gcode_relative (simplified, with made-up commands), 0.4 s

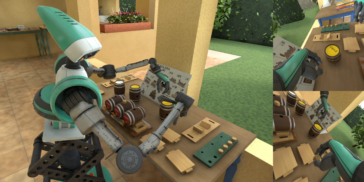R 528 -223 162, -2 6 -100, 57 82 4, 16, tips 15 31 124, 23 62 126, 6 63 125, -10 43 56, -22 42 51. L 623 110 162, -23 -15 -96, -79 61 9, 16, tips 15 -31 124, 24 -62 125, 6 -62 125, -10 -40 66, -21 -39 60. Base. Camera 60 -865 712, 32 84 -44, 94 -35 2

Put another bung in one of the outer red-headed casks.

T1 G91 G1 X-42.0 Y67.2 Z19.9 A-0.1 B-0.7 C15.5 S1.3
T2 G91 G1 X0.0 Y0.0 Z0.0 A0.0 B0.0 C0.0 S15.6
